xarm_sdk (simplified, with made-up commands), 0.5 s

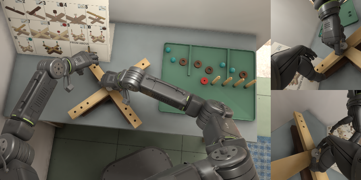R 485 -51 77, 2 2 -100, 64 77 3, 14, tips 14 20 90, 14 58 92, 5 37 55, -8 36 48, -18 35 44. L 576 -5 133, 6 -7 -100, -21 97 -8, 56, tips 13 -5 105, 17 -74 106, 3 -74 105, -10 -74 102, -23 -74 92. Base. Camera 187 -37 1130, 23 -10 -97, -40 -92 0
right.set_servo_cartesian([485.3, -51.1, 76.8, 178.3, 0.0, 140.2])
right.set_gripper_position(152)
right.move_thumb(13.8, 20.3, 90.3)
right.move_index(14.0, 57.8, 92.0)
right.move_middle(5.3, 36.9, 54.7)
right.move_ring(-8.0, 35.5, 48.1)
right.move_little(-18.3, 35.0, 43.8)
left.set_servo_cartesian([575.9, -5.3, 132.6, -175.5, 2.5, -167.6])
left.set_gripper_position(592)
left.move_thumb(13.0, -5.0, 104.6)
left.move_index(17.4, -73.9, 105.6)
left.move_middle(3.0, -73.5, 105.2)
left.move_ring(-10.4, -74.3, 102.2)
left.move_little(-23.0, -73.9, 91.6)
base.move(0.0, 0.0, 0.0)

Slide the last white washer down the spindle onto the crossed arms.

right.set_servo_cartesian([485.1, -52.1, 72.7, 177.8, 0.2, 140.2])
right.set_gripper_position(4)
right.move_thumb(13.6, 23.7, 88.8)
right.move_index(14.5, 52.6, 90.3)
right.move_middle(5.3, 36.9, 55.4)
right.move_ring(-8.1, 35.2, 48.3)
right.move_little(-18.1, 35.0, 43.8)
left.set_servo_cartesian([576.0, -5.2, 132.6, -175.6, 2.5, -167.6])
left.move_thumb(13.0, -5.3, 104.6)
left.move_index(17.3, -73.4, 105.6)
left.move_middle(3.0, -74.1, 105.8)
left.move_ring(-10.4, -74.1, 102.1)
left.move_little(-22.9, -73.8, 91.6)
base.move(0.1, -0.1, 0.0)
